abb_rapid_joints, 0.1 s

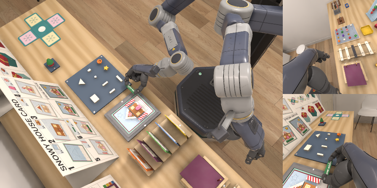R joints 32 37 -76 97 -17 -110 143, 529 -213 55, 64 -5 -77, -8 -100 0, 25, tips 15 19 124, 15 74 125, 6 44 66, -10 40 59, -21 40 54. L joints -46 95 68 69 -113 -97 76, 555 195 276, 19 -12 -98, 20 -97 16, 96, tips 15 12 123, 21 -106 124, 4 -106 125, -13 -107 122, -28 -104 102. Torso joints 561. Camera 812 142 922, -30 -32 -90, -68 73 -3
T_ROB_R: MoveAbsJ [31.7,37.2,-76.4,96.5,-17.3,-110.5,143.0], vmax, fine, tool0;
T_ROB_R: g_MoveTo 25.2;
T_ROB_R: Set_thumb [15.0,18.9,124.1];
T_ROB_R: Set_index [14.8,73.9,125.3];
T_ROB_R: Set_middle [6.3,44.4,66.2];
T_ROB_R: Set_ring [-10.1,40.3,59.4];
T_ROB_R: Set_little [-21.3,40.5,53.6];
T_ROB_L: MoveAbsJ [-46.3,95.0,68.1,69.0,-113.0,-97.4,75.8], vmax, fine, tool0;
T_ROB_L: g_MoveTo 96.0;
T_ROB_L: Set_thumb [15.0,12.0,123.1];
T_ROB_L: Set_index [21.1,-105.7,124.2];
T_ROB_L: Set_middle [4.0,-106.2,125.3];
T_ROB_L: Set_ring [-12.6,-106.9,121.5];
T_ROB_L: Set_little [-28.2,-104.4,102.2];
Set_torso [561.5];

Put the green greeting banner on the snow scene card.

T_ROB_R: MoveAbsJ [19.1,36.2,-68.4,91.3,-20.2,-112.4,144.3], vmax, fine, tool0;
T_ROB_R: g_MoveTo 10.1;
T_ROB_R: Set_thumb [15.1,24.2,123.3];
T_ROB_R: Set_index [15.3,68.9,124.5];
T_ROB_R: Set_middle [6.3,44.5,66.1];
T_ROB_R: Set_ring [-10.4,40.7,59.4];
T_ROB_R: Set_little [-20.7,40.5,53.4];
T_ROB_L: MoveAbsJ [-46.4,95.1,68.1,69.1,-113.0,-97.4,75.8], vmax, fine, tool0;
